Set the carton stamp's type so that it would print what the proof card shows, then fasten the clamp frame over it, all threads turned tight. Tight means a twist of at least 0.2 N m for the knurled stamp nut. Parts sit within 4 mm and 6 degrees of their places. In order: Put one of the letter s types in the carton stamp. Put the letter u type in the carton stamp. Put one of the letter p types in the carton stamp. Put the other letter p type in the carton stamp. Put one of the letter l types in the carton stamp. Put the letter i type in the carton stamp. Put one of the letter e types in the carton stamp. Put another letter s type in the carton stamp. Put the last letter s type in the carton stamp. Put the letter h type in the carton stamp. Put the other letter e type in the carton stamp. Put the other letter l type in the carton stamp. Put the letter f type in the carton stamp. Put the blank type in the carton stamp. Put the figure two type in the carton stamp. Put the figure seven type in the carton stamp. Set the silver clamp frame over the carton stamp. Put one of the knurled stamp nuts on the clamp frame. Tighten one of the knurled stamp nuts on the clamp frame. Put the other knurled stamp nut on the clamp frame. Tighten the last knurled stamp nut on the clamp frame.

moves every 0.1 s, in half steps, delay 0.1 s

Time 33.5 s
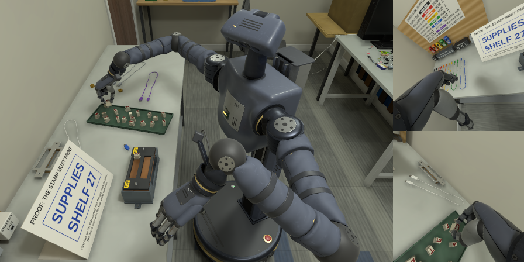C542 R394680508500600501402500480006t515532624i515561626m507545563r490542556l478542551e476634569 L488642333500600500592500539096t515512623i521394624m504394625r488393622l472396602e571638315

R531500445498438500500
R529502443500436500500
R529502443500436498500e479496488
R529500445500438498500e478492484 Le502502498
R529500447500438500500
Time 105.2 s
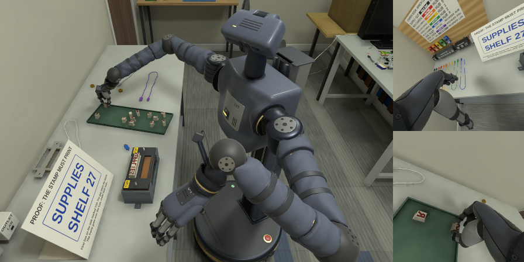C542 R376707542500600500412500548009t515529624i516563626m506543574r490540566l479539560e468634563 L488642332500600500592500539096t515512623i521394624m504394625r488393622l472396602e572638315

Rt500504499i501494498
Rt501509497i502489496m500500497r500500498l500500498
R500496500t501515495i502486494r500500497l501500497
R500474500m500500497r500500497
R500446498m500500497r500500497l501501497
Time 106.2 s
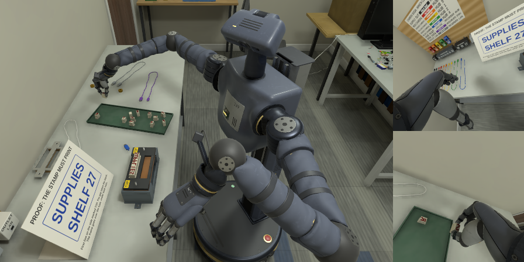C542 R380687536500600500410500544006t515531624i516561625m507544568r490540559l479540554e473632567 L488642333500600500592500539096t515512623i521394624m504394625r488393622l472396602e572638315

R572474389500488498500e493488495
R574492387500486498500m500500497r499501498l500501498e487488489
R574500387500486498500
R574502387500486498500
R575502384500486498500t502514496m500501499r500502499l500501500
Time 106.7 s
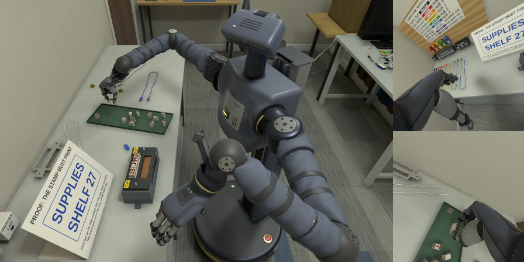C542 R399679508499600500406499533006t515531624i516561626m507544564r490541557l478541551e471629565 L488642333500600500592500539096t515512623i521394624m504394625r488393622l472396602e572637315

R575502384500486498500e451480452
R574502385500486498500e447474445
R574500387500486498500
R574500385500486498500
R574502385500486498500
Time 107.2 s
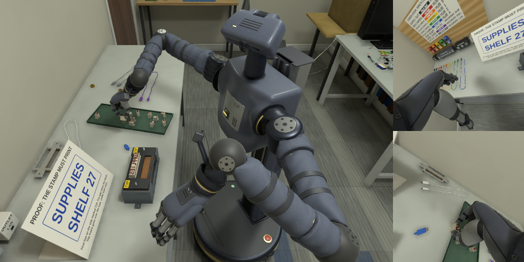C542 R419679478499600500402499521007t515531624i516561626m507545563r490543556l478542551e458624552 L488642333500600500592500539096t515512623i521394624m504394625r488393622l472396602e572638315

R574502387500486498500e442480395
R574500389500486500500e449476386
R574500389498486500500e458480377
R568500395498488498500e470486376
R561502406500492498500
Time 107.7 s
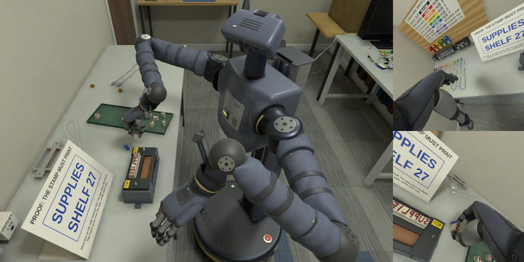C542 R438680448499600500400499508007t515531624i516561626m507545563r490543556l478542551e444619523 L488642333500600500592500539096t515512623i521394624m504394625r488393622l472396602e572637315

R546510431500494500500
R528516457500496500500
R512512481
R504506496
hold
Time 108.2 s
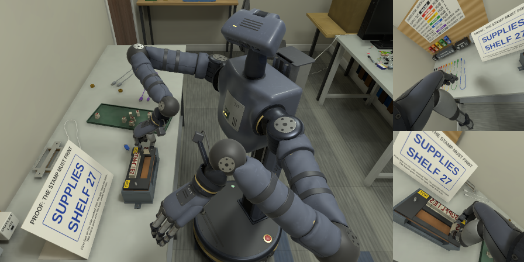C542 R449682431500600501400500503007t515531624i516561626m507545563r490543556l478542551e440619502 L488642332500600500592500539096t515512623i521394624m504394625r488393622l472396602e572637315

hold
hold
R500504498498502500500
R500510498498506500500
R500518500
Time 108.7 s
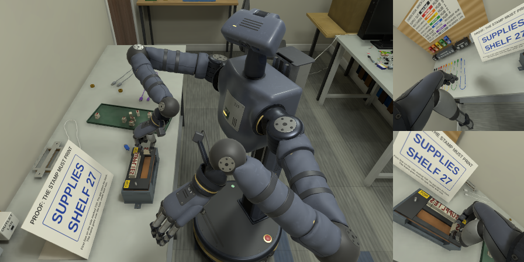C542 R449683431500600500400500504007t515531624i516561626m507545563r490543556l478542551e440620502 L488642332500600500592500539096t515512623i521394624m504394625r488393622l472396602e572637315

R500522500
R500522500
R500520500
R500516502
R500514504
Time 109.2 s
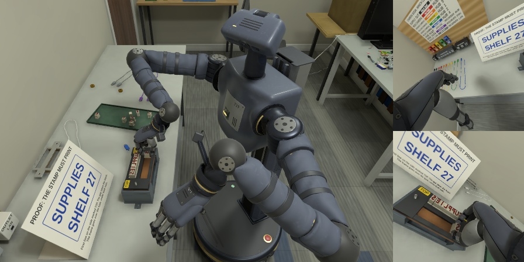C542 R449688431500600500400500506007t515531624i516561626m507545563r490543556l478542551e440623501 L488642332500600500592500539096t515512623i521394624m504394625r488393622l472396602e572637315

R500510504
R500508502
hold
hold
hold
Rt501507498i501493498
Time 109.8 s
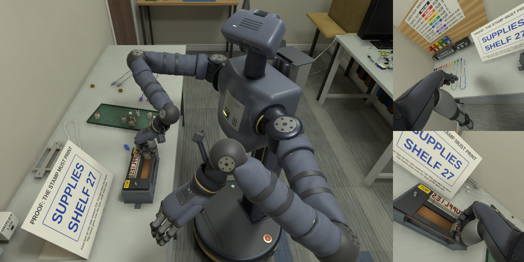C542 R449690432500600499400500506008t515530624i516561626m507545563r490543556l478542551e440624501 L488642332500600500592500539096t515512623i521394624m504394625r488393622l472396602e572637315

Rt500501500i500499500
Rt500498500i500501500
Rt500497500i500503500
Rt500496500i500504500
hold
Rt500499500i500503500m500500502r500498502l500499501
Rm500498507r500498506l501498505
R500498500m500499508r500500505l500499503
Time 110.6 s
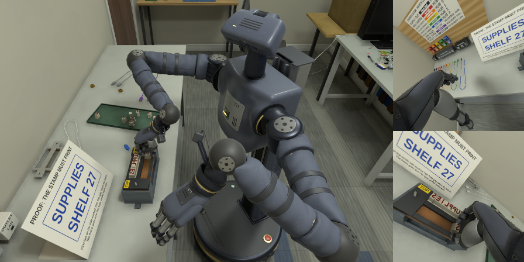C542 R449690432500600500400500506014t515526624i516566626m507545563r490542556l478542551e440624501 L488642332500600500592500539096t515512623i521394624m504394625r488393622l472396602e572637315

R500492500m500498505r500500503l501499505
R500480500500498502500m500499503r500500502l501499504e502480502
R500464502500492502500m500500502r500500502
R496456516500478500500m500500502r500500502l500500502
R484458542500456500500r500500502l500500501
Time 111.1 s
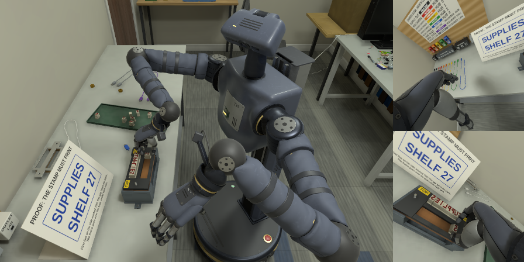C542 R449686432499600500400499503014t515526624i516567626m507542572r490541563l479539558e440621502 L488642332500600500592500539096t515512623i521394624m504394625r488393622l472396602e572637315

R476470561500442500500m499501502r500500502
R474484569500436500500 L498498504
R476496569500436500500r500499501e557516653
R476500563500436500500r500499501e567520640
R478500560500436500500 L502500498
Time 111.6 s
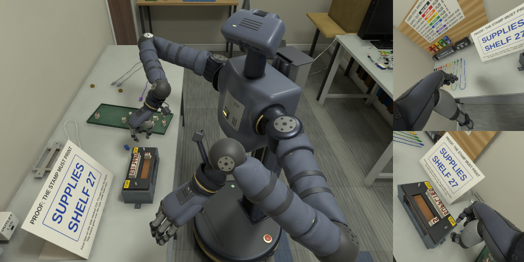C542 R443680446499600500411499455014t515526624i516568626m506543574r490541565l479539559e449621536 L487642333500600500592500539096t515512623i521394624m504394625r488393622l472396602e572638315

R478500560500434500500
R477500558500436500500
R477498556498438500500
R477498554498438500500
R477500554500436502500
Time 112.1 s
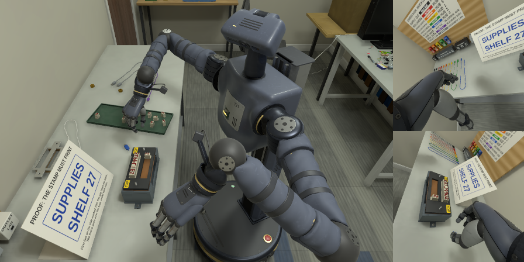C542 R437680462500600500450500413014t515526624i516568626m506543574r490540566l479539559e467627562 L488641333500600500592500539096t515512623i521394624m504394625r488393622l472396602e572638315

R479500554500434502500
R479500554500434500500
R479500554500434500500
R479500554500434500500
R479500554500434500500e483494486
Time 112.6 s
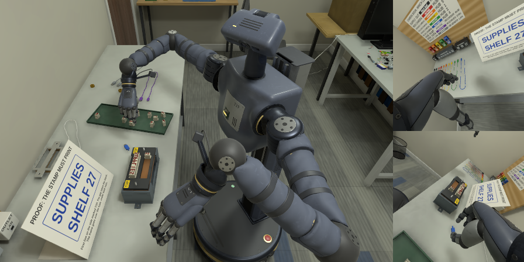C542 R431680477500600499507499400014t515526624i516568626m506543574r490540566l479539559e471630566 L488642333500600500592500539096t515512623i521394624m504394625r488393622l472396602e572638315

R479502554500434502500e476492480
R479502554502434502500e474490476
R479506556502436500500
R477508556502436500500
R477514558502434502500
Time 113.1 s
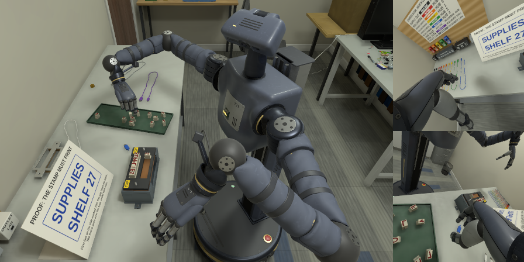C542 R426680491500600498562499421014t515526624i516568626m506543574r490540566l479539559e466629561 L488642332500600500592500539096t515512623i521394624m504394625r488393622l472396602e572637315

R477522558504434502500
R479532556504434502500
R481542550502434502500e473504470
R484556544502434502500e475504470 Le498502500
R489564531504442502500
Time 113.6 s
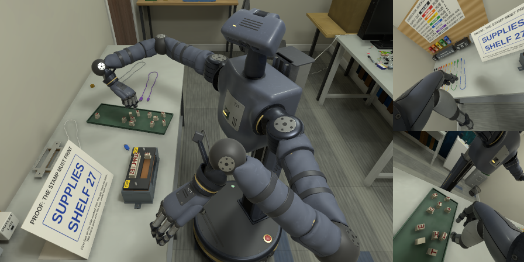C542 R420687506500600498595499470014t515526624i516568626m506543574r490540566l479539559e459630554 L488642332500600500592500539096t515512623i521394624m504394625r488393622l472396602e572637315

R494560517504460502500
R497544506502478502500
R500522502502490500500
hold
hold
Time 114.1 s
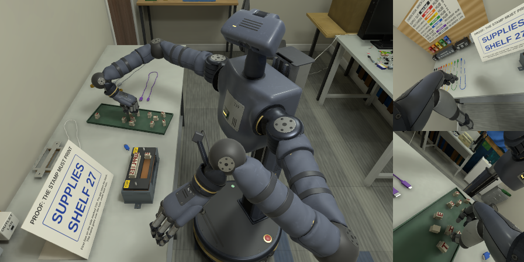C542 R418699511500600500600500501014t515526624i516568626m506543574r490540566l479539559e455633549 L487642332500600500592500539096t515512623i521394624m504394625r488393622l472396602e571638315

R500500500
hold
hold
R500518500
R498534500
R498538500
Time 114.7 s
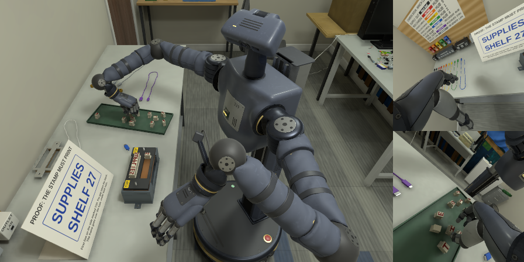C542 R418702511500600500600500502014t515526624i516568626m506543574r490540566l479539559e455634549 L488642332500600500592500539096t515512623i521394624m504394625r488393622l472396602e571638315

R498532500
R500518500
hold
hold
Rt500504500i500494500
